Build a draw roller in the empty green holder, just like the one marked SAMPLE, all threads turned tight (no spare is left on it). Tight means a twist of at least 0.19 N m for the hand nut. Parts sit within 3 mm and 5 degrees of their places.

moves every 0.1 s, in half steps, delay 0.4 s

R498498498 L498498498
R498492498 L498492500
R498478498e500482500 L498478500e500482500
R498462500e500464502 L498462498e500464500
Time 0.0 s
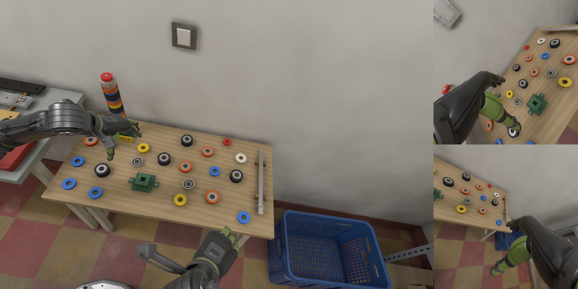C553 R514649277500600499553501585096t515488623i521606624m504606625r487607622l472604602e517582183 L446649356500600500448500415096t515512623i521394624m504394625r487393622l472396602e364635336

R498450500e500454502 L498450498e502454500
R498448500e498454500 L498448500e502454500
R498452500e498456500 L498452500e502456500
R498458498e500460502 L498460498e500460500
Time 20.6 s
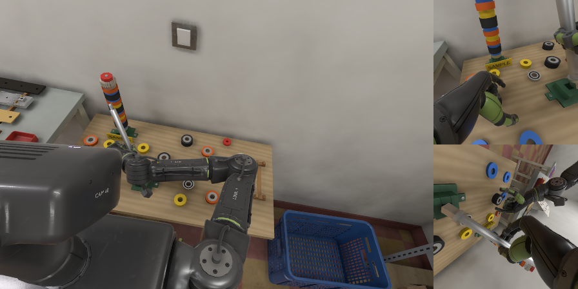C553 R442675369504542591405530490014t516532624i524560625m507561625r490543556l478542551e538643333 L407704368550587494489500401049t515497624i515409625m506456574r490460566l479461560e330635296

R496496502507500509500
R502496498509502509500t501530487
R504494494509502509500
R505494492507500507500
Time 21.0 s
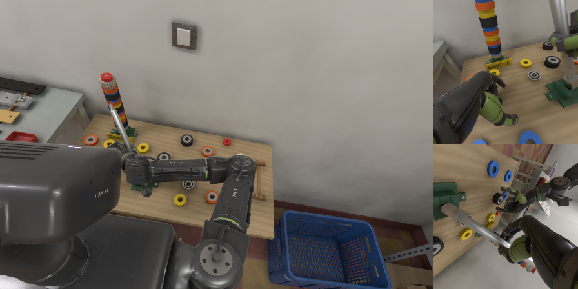C553 R441676370504541591405530491014t516532624i524560625m507561625r490543556l478542551e537644333 L407704368550587494489500401049t515497624i515409625m506456574r490460566l479461560e330635296

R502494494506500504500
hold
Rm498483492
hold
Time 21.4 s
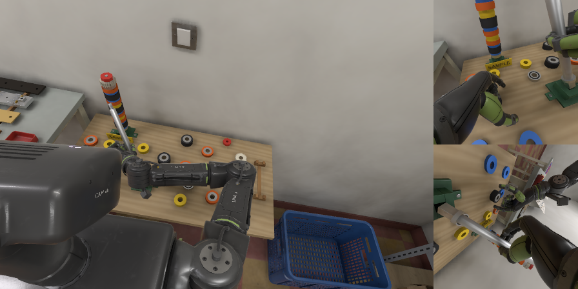C553 R440676371502536593403524493014t515532624i524560625m507561626r490543556l478542551e538648331 L407704368550587494489500401049t515497624i515409625m506456574r490460566l479461560e330635296

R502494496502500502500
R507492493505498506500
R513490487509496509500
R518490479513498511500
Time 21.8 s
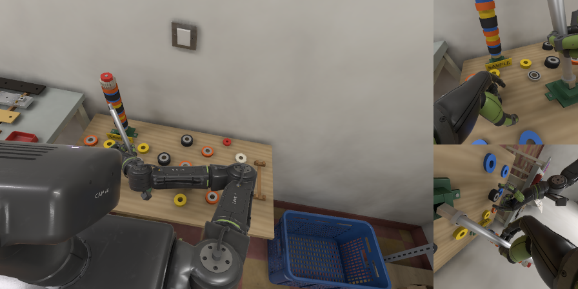C553 R440676370502534594403523494014t514532624i524560625m507561626r490543556l478542551e538650330 L407704368550587494489500401049t515497624i515409625m506456574r490460566l479461560e330635296

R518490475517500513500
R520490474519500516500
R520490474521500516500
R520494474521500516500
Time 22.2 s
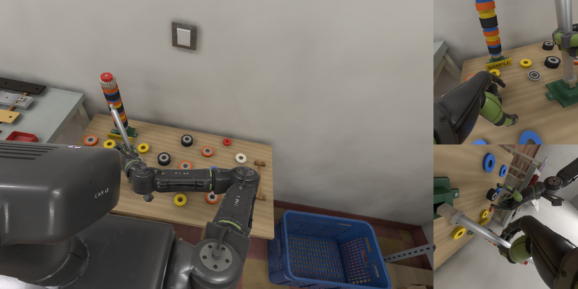C553 R442675369499530595402519493014t514532624i524560625m507561626r490543556l478542551e541651328 L407704368550587494489500401049t515497624i515409625m506456574r490460566l479461560e330635296

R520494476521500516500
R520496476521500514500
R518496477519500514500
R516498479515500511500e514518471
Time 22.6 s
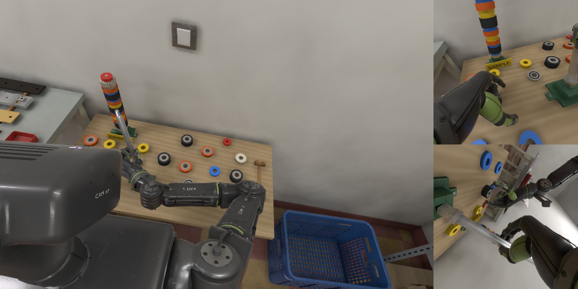C553 R446674364496516599400508495014t514532624i524560625m507561626r490543556l478542551e547659320 L407704368550587494489500401049t515497624i515409625m506456574r490460566l479461560e330635296

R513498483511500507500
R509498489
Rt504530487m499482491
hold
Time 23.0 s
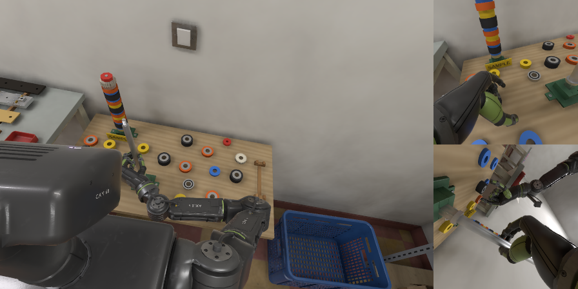C553 R450674359495503600400499495013t514532624i524560625m507561626r490543556l478542551e552666310 L407704368550587494489500401049t515497624i515409625m506456574r490460566l479461560e330635296

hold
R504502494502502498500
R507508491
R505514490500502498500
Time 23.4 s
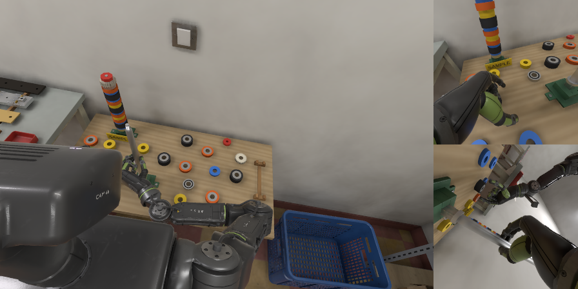C553 R451674357495499600400497495013t515532624i524560625m508561626r490543556l478542551e553668307 L407704368550587494489500401049t515497624i515409625m506456574r490460566l479461560e330635296

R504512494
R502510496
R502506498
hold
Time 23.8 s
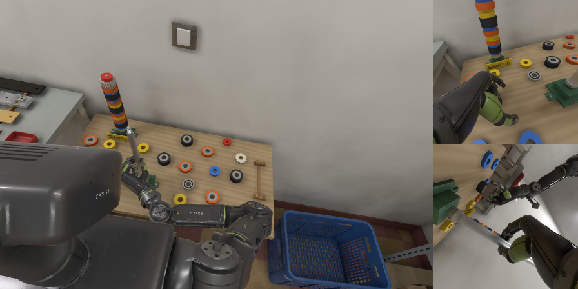C553 R451676356496499600400498496013t516532624i524560625m509561626r490543556l478542551e553668306 L407704368550587494489500401049t515497624i515409625m506456574r490460566l479461560e330635296

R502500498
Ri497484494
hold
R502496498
